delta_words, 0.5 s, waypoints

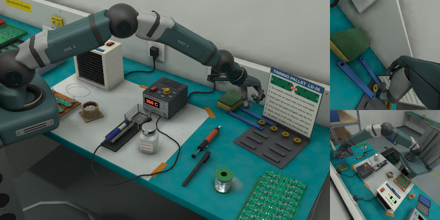R 322 851 1170, 29 90 -33, 75 0 66, 13, tips 17 27 106, 18 66 107, 7 43 75. Base. Camera 917, 0 60 80, 100 0 0

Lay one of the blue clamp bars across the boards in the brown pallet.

R right 21 down 32 away 11 tipaway 0t500500500i500500500m500500500 B500500500
